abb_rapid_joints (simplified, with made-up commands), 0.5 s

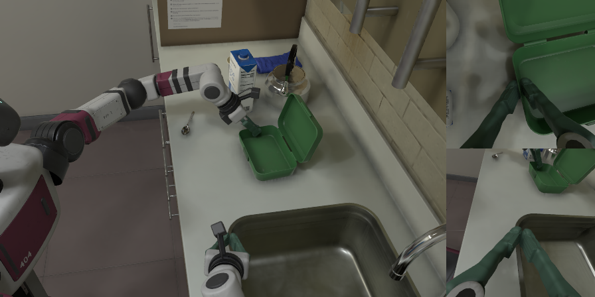R joints 61 1 56 -113 91 -64, 512 106 73, -9 86 -50, 99 10 0, 0. L joints 20 77 71 -107 64 15, 514 540 30, 63 14 -77, 42 -89 17, 2. Torso joints 636. Camera 574 -418 875, -12 71 -70, 98 19 3
T_ROB_R: MoveAbsJ [60.8,0.6,55.8,-112.9,91.3,-64.1], v10, fine, tool0;
T_ROB_R: g_MoveTo 0.0;
T_ROB_L: MoveAbsJ [20.1,77.0,70.7,-107.2,64.3,15.2], v10, fine, tool0;
T_ROB_L: g_MoveTo 1.6;
Set_torso [635.9];

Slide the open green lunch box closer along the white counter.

T_ROB_R: MoveAbsJ [61.0,0.6,55.3,-112.9,91.2,-64.2], v10, fine, tool0;
T_ROB_L: MoveAbsJ [21.0,75.9,68.3,-108.0,63.0,13.0], v20, fine, tool0;
T_ROB_L: g_MoveTo 26.5;
